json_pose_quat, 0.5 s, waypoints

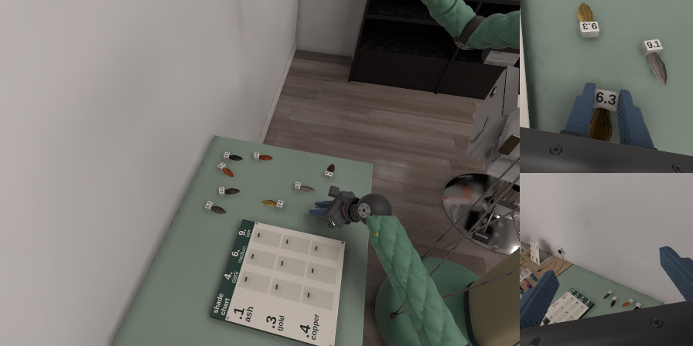R 751 -421 579, 62 78 -9, 76 -63 -14, 110. L 648 78 42, 69 -27 -67, -36 -93 0, 25. Base. Camera 647 667 916, 19 -60 -78, -96 -29 -1
{"right": {"position": [0.751, -0.421, 0.579], "rotation": [0.332, -0.687, -0.274, -0.586], "gripper": 0.110}, "left": {"position": [0.648, 0.078, 0.042], "rotation": [0.074, 0.898, -0.168, 0.399], "gripper": 0.025}, "base": [0.000, 0.000, 0.000]}

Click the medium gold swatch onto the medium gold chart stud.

{"left": {"position": [0.675, 0.175, 0.091], "rotation": [0.034, 0.911, -0.077, 0.403], "gripper": 0.000}}
